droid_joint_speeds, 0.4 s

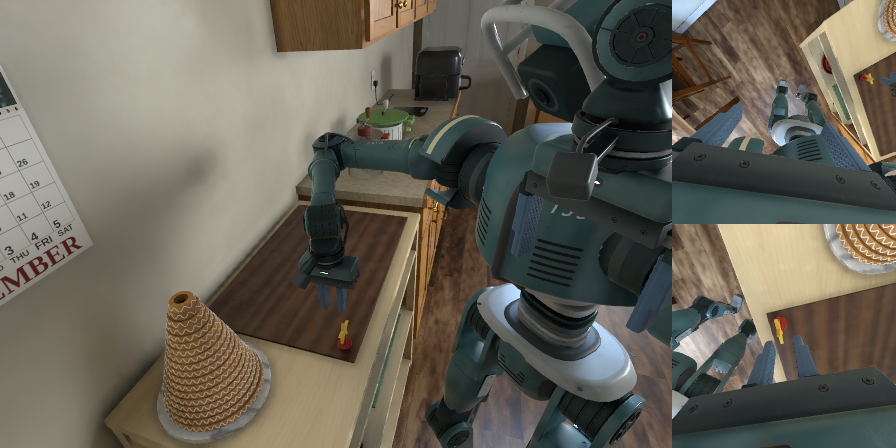R joints 78 62 -86 128 -98 88 21, 347 -229 157, -1 0 -100, 70 -71 -1, 26. L joints 152 45 -99 120 -35 99 -104, 244 154 471, 0 0 -100, 0 -100 0, 110. Torso joints 497. Base. Camera 552 310 715, -33 -78 -53, -90 43 -7

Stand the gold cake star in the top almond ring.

[-0.17, 0.01, -0.11, 0.08, -0.25, -0.14, 0.09, 0.76, 0.00, 0.00, 0.00, 0.00, 0.00, 0.00, 0.00, 0.00, 0.000, 0.000, 0.000, 0.000]
